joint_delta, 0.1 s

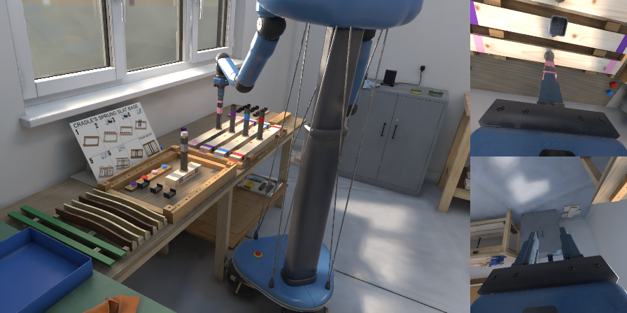R joints 40 1 140 0 -106 1, 382 -475 363, 44 -38 -81, 65 76 0, 44. L joints 5 31 76 0 -107 39, 609 260 227, 1 0 -100, -70 71 -1, 0. Torso joints 790. Base. Camera -1358 805 790, 86 -29 -41, -29 -96 7

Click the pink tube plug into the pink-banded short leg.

R490506497492496505500 L501498470502525499500 T498 B500500500
